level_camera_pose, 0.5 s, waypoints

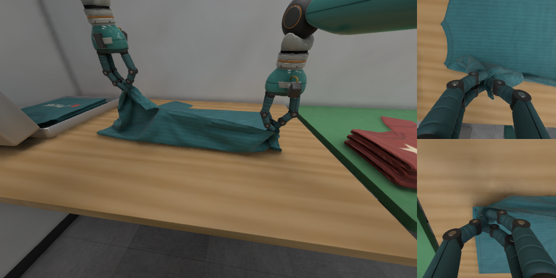R 186 175 380, 2 100 6, -99 1 14, 0, tips 0 -6 145, 12 7 147, -12 -6 143. L -260 83 487, 2 99 16, 99 1 -14, 0, tips 0 8 146, 12 -4 148, -12 -5 147. Base. Head 8 30. Camera 271, 0 50 87, 100 0 0
R546544345502600506401501514000t500500500i500500500m500500500 L435521372502599516599501486000t500500500i500500500m500500500 B500500500 E500500

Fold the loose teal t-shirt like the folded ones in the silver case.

R544543341502600506401501512000t500513493i500488495m500496498 L432521366501599517599501488000t500483491i500514493m500514493 B516502493
